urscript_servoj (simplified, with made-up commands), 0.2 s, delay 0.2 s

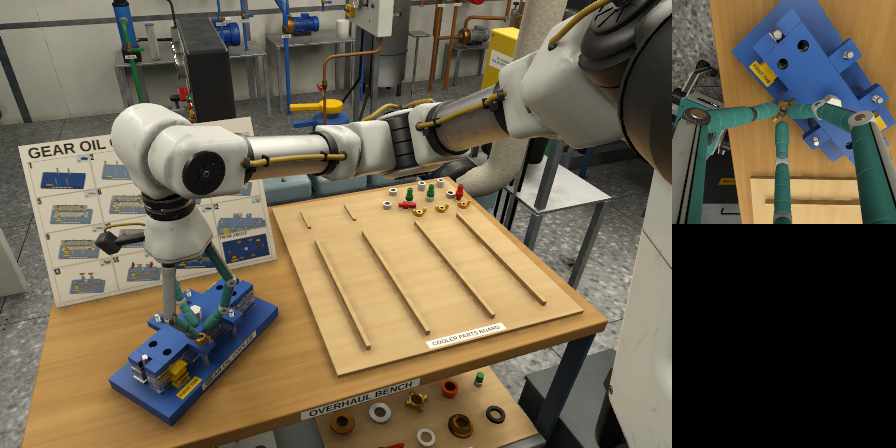R joints 37 46 -44 116 60 -106 146, 499 -256 964, 0 0 -100, -7 -100 0, 12, tips 0 -14 199, 8 5 199, -12 4 198. Torso joints 499. Base. Camera 244 213 1483, 9 -82 -56, -99 -12 1
servoj([0.6497, 0.8060, -0.7760, 2.0304, 1.0445, -1.8504, 2.5438])
rq_move(238)
set_thumb([0.000, -0.014, 0.199])
set_index([0.008, 0.005, 0.199])
set_middle([-0.012, 0.004, 0.198])
set_torso([0.499])
set_base([0.000, 0.000, 0.0000])

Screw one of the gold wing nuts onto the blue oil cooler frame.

servoj([0.7610, 0.8769, -0.9285, 2.0419, 1.1147, -1.7608, 1.5791])
rq_move(223)
set_thumb([0.000, -0.018, 0.200])
set_index([0.014, 0.008, 0.200])
set_middle([-0.015, 0.008, 0.199])
set_base([0.000, 0.000, -0.0004])
